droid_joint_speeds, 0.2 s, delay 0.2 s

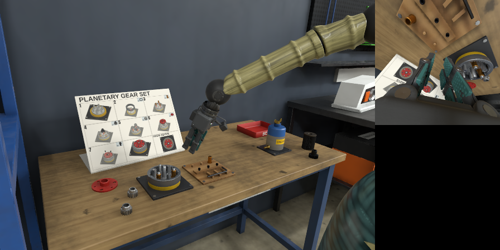R joints 147 29 29 110 -56 -37 20, 768 -160 109, 36 18 -92, -47 88 -1, 23. Torso joints 474. Base. Camera 66 376 473, 77 -56 -31, -58 -81 3

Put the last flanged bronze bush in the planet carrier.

[0.02, -0.03, -0.27, -0.06, -0.08, 0.12, 0.43, 0.79, -0.001, 0.000, 0.000, 0.00]
